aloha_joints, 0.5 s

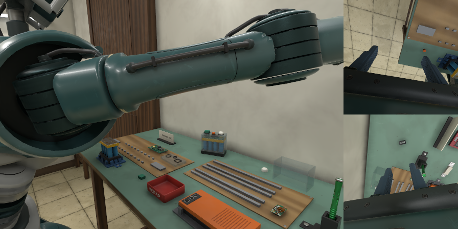R joints 104 42 -106 32 -79 95 -132, 576 -502 195, 1 0 -100, -86 -51 -1, 38. L joints 83 94 -75 108 -87 97 -166, 339 490 153, 0 1 -100, 1 -100 -1, 96. Torso joints 345. Base. Camera -10 -555 347, 61 76 -21, 78 -63 -3
[1.443, 1.649, -1.307, 1.881, -1.526, 1.700, -2.895, 0.87, 1.818, 0.736, -1.848, 0.552, -1.380, 1.664, -2.308, 0.35, 0.345, 0.000, 0.000, 0.000]

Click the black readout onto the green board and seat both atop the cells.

[1.443, 1.651, -1.308, 1.880, -1.525, 1.698, -2.898, 0.87, 1.821, 0.741, -1.848, 0.564, -1.381, 1.664, -2.302, 0.35, 0.345, 0.006, -0.027, 0.000]
